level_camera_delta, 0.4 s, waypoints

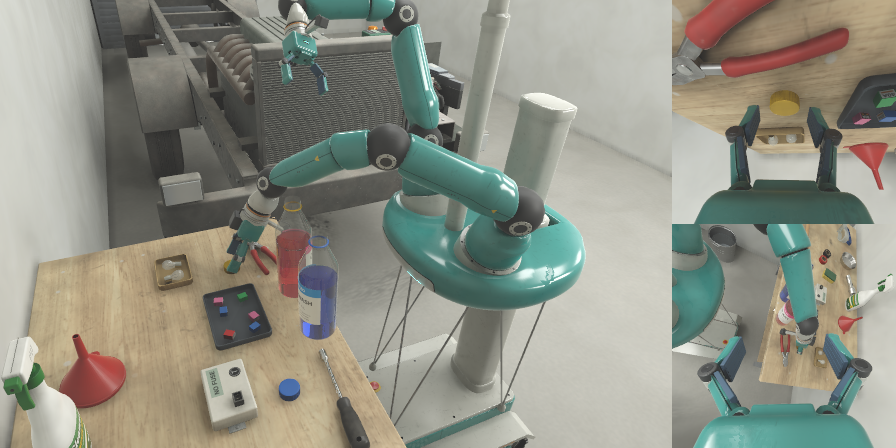R -60 351 1103, 18 65 -74, -75 -39 -53, 96. L -237 727 922, -45 89 -9, 20 0 -98, 62. Camera 759, 2 56 83, 100 -3 0

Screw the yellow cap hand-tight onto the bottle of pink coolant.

R500500500 L500513499500500500498
